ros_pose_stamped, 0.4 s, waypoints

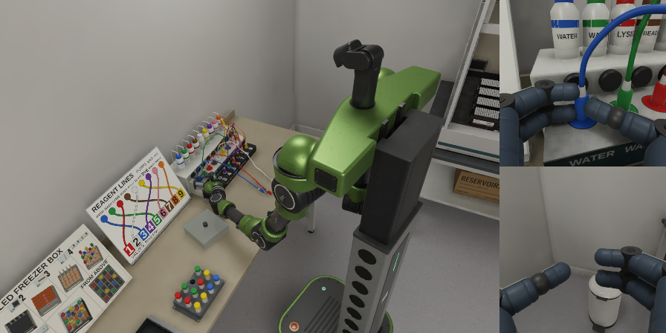R 326 -639 930, 53 -84 -6, -84 -54 8, 22, tips 0 -20 130, 12 19 131, -12 19 131. L 770 72 893, 100 -3 -5, -3 -99 -10, 3, tips 0 10 125, 12 -11 130, -12 -11 130. Base. Camera -358 844 2121, 53 -53 -67, -75 -66 -7
right_pose: {position: {x: 0.3258, y: -0.6387, z: 0.9304}, orientation: {x: 0.651, y: -0.327, z: 0.586, w: 0.353}}
right_gripper: {position: 0.0220}
right_thumb: {thumb_x: 0.0000, thumb_y: -0.0200, thumb_z: 0.1297}
right_index: {index_x: 0.0115, index_y: 0.0193, index_z: 0.1308}
right_middle: {middle_x: -0.0115, middle_y: 0.0188, middle_z: 0.1306}
left_pose: {position: {x: 0.7697, y: 0.0722, z: 0.8931}, orientation: {x: -0.723, y: 0.047, z: -0.689, w: 0.026}}
left_gripper: {position: 0.0035}
left_thumb: {thumb_x: 0.0000, thumb_y: 0.0095, thumb_z: 0.1248}
left_index: {index_x: 0.0115, index_y: -0.0109, index_z: 0.1300}
left_middle: {middle_x: -0.0115, middle_y: -0.0112, middle_z: 0.1305}
base: {forward: 0.0000, left: 0.0000, turn_left: 0.000}

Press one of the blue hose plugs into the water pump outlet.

right_pose: {position: {x: 0.3294, y: -0.6385, z: 0.9296}, orientation: {x: 0.653, y: -0.327, z: 0.585, w: 0.354}}
right_gripper: {position: 0.0224}
right_thumb: {thumb_x: 0.0000, thumb_y: -0.0200, thumb_z: 0.1298}
right_index: {index_x: 0.0115, index_y: 0.0192, index_z: 0.1309}
right_middle: {middle_x: -0.0115, middle_y: 0.0192, middle_z: 0.1308}
left_pose: {position: {x: 0.7696, y: 0.0733, z: 0.8948}, orientation: {x: -0.727, y: 0.046, z: -0.684, w: 0.025}}
left_gripper: {position: 0.0000}
left_thumb: {thumb_x: 0.0000, thumb_y: -0.0075, thumb_z: 0.1128}
left_index: {index_x: 0.0115, index_y: 0.0063, index_z: 0.1189}
left_middle: {middle_x: -0.0115, middle_y: 0.0080, middle_z: 0.1186}
base: {forward: 0.0001, left: 0.0001, turn_left: 0.000}
